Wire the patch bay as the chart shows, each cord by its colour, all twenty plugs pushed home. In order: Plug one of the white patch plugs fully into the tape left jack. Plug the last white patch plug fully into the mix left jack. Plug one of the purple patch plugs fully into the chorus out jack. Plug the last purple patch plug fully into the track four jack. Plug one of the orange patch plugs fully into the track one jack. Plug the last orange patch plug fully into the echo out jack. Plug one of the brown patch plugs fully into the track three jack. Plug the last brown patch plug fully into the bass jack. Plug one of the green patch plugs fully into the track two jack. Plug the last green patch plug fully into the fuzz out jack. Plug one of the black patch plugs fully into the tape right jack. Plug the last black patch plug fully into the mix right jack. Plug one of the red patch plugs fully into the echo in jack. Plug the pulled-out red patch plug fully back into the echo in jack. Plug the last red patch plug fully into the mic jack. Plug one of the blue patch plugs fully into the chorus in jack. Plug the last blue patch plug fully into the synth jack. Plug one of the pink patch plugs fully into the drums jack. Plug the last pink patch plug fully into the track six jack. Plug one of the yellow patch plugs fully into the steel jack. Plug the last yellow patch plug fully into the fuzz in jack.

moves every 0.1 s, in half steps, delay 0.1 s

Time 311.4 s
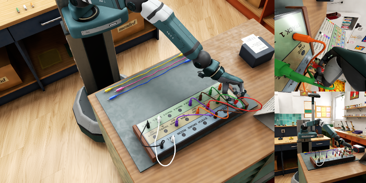C553 R586754421519558421597500523002t518534607i518556609m506545563e486674496

hold
hold
hold
hold
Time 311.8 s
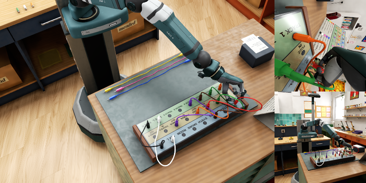C553 R586754421519558421597500523002t517534607i518556609m506545563e486674496

R507506497496498499500
R513512495491496499500
R512514496493496500500
R504510501
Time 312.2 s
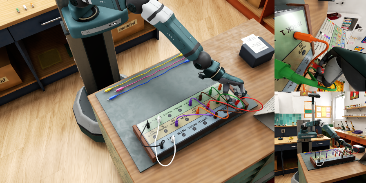C553 R588756420520555419597500524002t517534607i518556609m506545563e487678495

R499508502
R499508502
R500508500
R499506502
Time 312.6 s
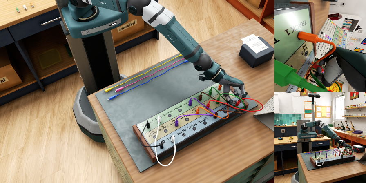C553 R588757420520555419597500525002t517534607i518556609m506545563e488679495

R499506502t502507496i502492495
Rt502508496i502490494
Rt502509496
Rt501511495i502489493
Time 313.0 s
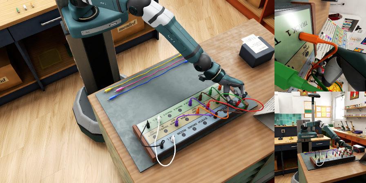C553 R588758420521555419597500525002t517534607i518556609m506545563e488679495

Rt502512494i503488493
Ri503487492
hold
hold
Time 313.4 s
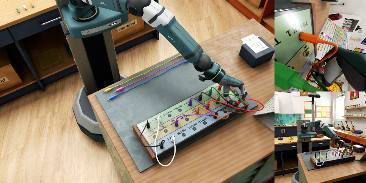C553 R588758420521555419597500525002t517534607i518556609m506545563e488679495

R498496499
R498492499
R499492502t501511494i502489493
R498496503t501508496i502492496
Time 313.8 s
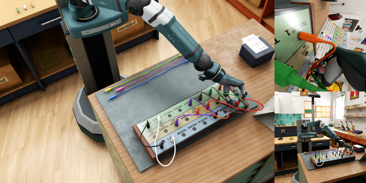C553 R588757421520555419597500525002t518533607i518556609m506545563e487678495

R499502502t500507496i501493496
R500506500
R500506500
R499504502
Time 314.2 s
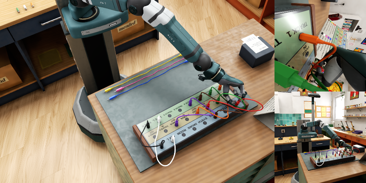C553 R588758421520555419597500525002t518533607i518556609m506545563e488678495

hold
hold
hold
R500504500
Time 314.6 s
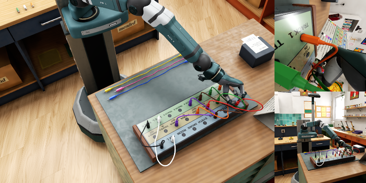C553 R588758421521555419597500525002t518533607i518556609m506545563e488678495

R499508502
R498508503502500501500
R497508505t501508496
R497508505504502501500t502509496i502491495
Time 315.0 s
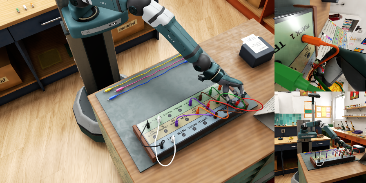C553 R587759422520555419597500525002t516534607i518556609m506545563e488679495

R495508504t502510495i502490494
R495508504t502511494i502489493
R497510505502500501500t502512494i502488493
R497510505t502513493
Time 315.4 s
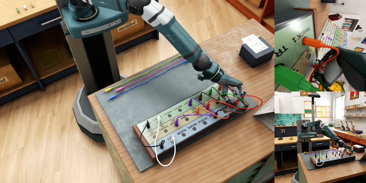C553 R587760423520557420597500524001t517534607i523555609m506545563e488678496

R497512505i502487492
R497512498i496489493
hold
hold
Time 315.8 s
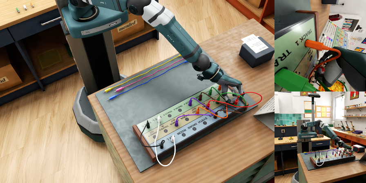C553 R587761423520557420597500524001t516533608i521555608m506545563e488678496

R498508499
hold
hold
hold
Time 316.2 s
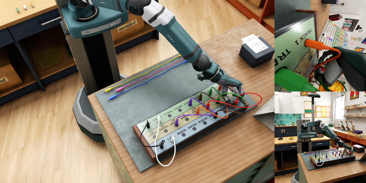C553 R587761423520557420597500524001t516533608i522554608m506545563e488679496

R501508496t503517490i500485491
R502508494t503518489i500485490
Rt504518489i501484490
R500504500t505519488
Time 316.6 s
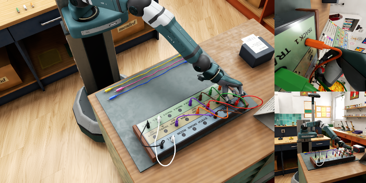C553 R587761422520557420597500524002t515533608i519554608m506545563e488680495

R498504503
R496504502
R497506498
R498506496
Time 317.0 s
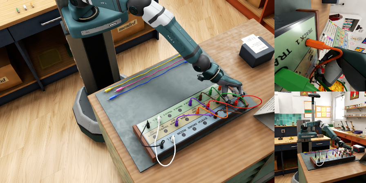C553 R587761422520557420597500524002t515532609i519553608m506545563e488679495

R500506497
R501506498
hold
hold
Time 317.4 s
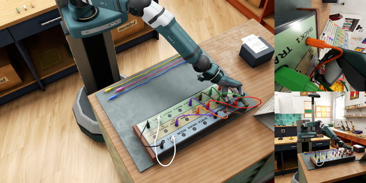C553 R587761422520557420597500524001t515532610i520551606m506545563e488680495

R500506503
hold
hold
Rt503517490i502489494
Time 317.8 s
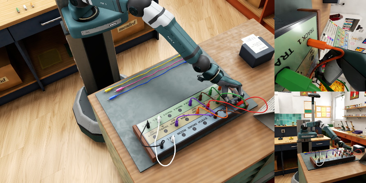C553 R587762422520557420597500524000t517538606i520548605m506545563e488680495

hold
hold
Ri503488492
R498500499t503515491i503487491
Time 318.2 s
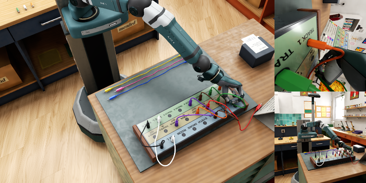C553 R587762422520557420597500524000t517540605i520548606m506545563e488680495

hold
hold
hold
hold
hold
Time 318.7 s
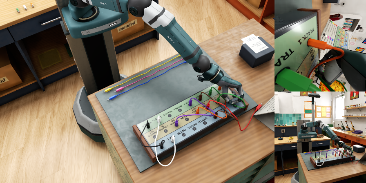C553 R587762422520557420597500524000t517540605i520548606m506545563e488680495

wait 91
R500496500
R500490500t503511494i502492494m500500502
R498484503t502500499i500505499m500500504
R497476508t501490500i498515501m500500507
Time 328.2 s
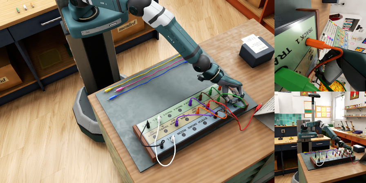C553 R587760422520557420597500524000t517540605i520550606m506544565e488678496

R496466517500498500500t501488501i498516502m500499509
R493458524t500490502i498512502
R492448529502498501500t500495501m500499504
R489442529502498501500m500500502
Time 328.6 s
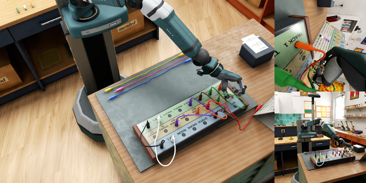C553 R586752427521557421597500526011t518529607i518565608m506543573e486669498

R472452532500498500500
R451466534
R432470540
R420468544
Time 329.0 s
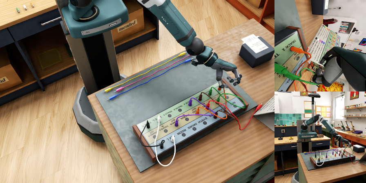C553 R577743435522557421596500527012t518528606i517566608m506543574e481654502

R415468548
R415470548
R413476546
R412478548
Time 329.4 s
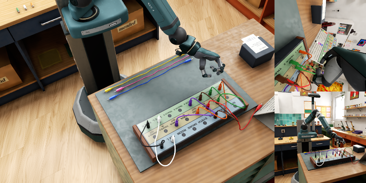C553 R557737447522557421596500526012t518528606i517566608m506543574e471638508

R411482550502502501500
R412486548
R418490543
R426492539
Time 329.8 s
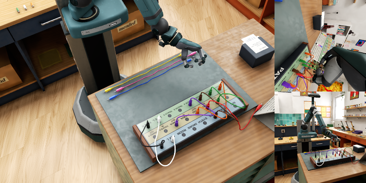C553 R541734456521557421597500526012t518528606i517566608m506543574e461628515

R442492530
R459494520
R479498509
hold
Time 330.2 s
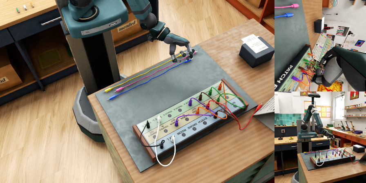C553 R532733462521558421597500526012t518528606i517566608m506543574e456624518

hold
R478500487506508502500i500501500
R459498471513516502500
R466498447515520503500
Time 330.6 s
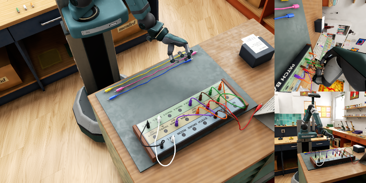C553 R528733459516561423598500520012t518528606i518566608m506543574e453622517

R492500428513518502500
R535504419509512501500
R571506420504506501500
R590508424502502501500
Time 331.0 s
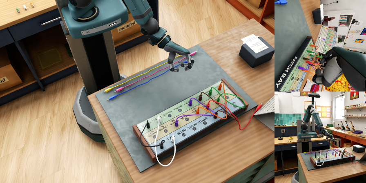C553 R534733443508567426599500511012t518528606i518567608m506543574e457627511

R594512427
R592522428
R586536431
R559552444
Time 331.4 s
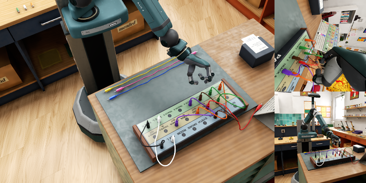C553 R554740426507567426599501511012t518528606i518567608m506543574e469641501

R530564460498502499500
R512558476
R506544487
R503524495
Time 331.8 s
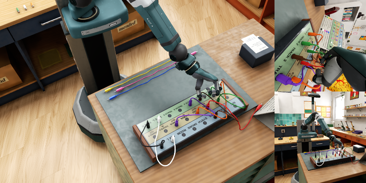C553 R556750421507567426600501510012t518528606i518567608m506543574e474652496

R500510500500500500500
hold
hold
hold
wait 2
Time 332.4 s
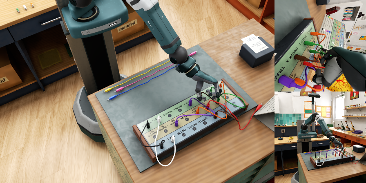C553 R556751421507567426600501510012t518528606i518567608m506543574e475652495

R502500501
hold
R500500500
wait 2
R502512487500502500500
R503526475500504500500
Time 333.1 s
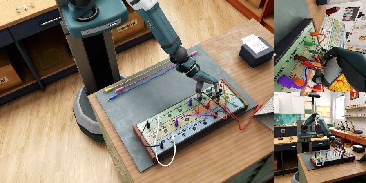C553 R557751421507567426600501510012t518528606i518567608m506543574e475653495

R502534470
R500530473500504500500
R499520484
Ri500499500
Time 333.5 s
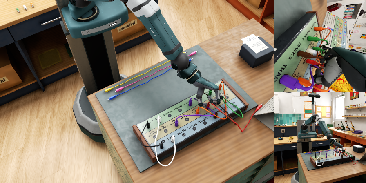C553 R557757415505567426600500507012t518528606i517567608m506543574e477659492

R500504497
hold
Rt500505500i501495500
hold
Ri501495500
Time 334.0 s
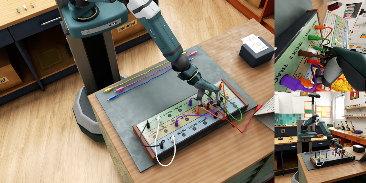C553 R557757415505567426600500507009t518530606i518565608m506543574e477660492

Ri501495500
Ri501495500
Rt500501500i500495500
Rt500503500i500495500
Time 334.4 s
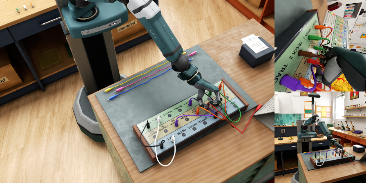C553 R557757415505567426600500507003t518533607i519559608m506543574e477660492

Rt500503500i500495500
Rt500504500i501494500
Ri501494499
Rt500503500i501495499
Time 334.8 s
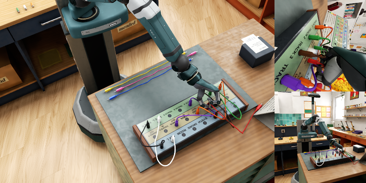C553 R557758415505567426600500507000t518537607i519552608m506543574e477660491

Rt500503500i501495499
Rt500504500
Rt500505499
Rt500506499i500498498
Rt500506499
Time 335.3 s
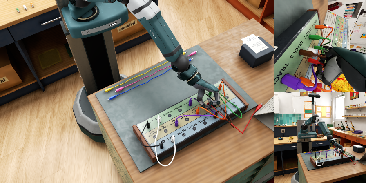C553 R557758415505567426600500507000t517540608i519551609m506543574e477660491

Rt500506499
Rt500507499
Rt500502498i500498498
Rt502508494i502492494m500500498
Rt503516488i503484488m500500497
Rt504523482i505479482m500500497
Rt505524482i506478482m500500497
Rm500500497
Rt505523482i505478482m500500497
Rm500500497
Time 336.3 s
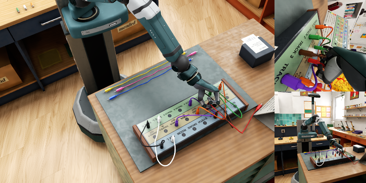C553 R557758415505567426600500507000t517542607i519551608m506544569e477660491

Rm500500497
Rm500500497
Rm500500497
Rm500500497
Rm500500497
Rm500501497
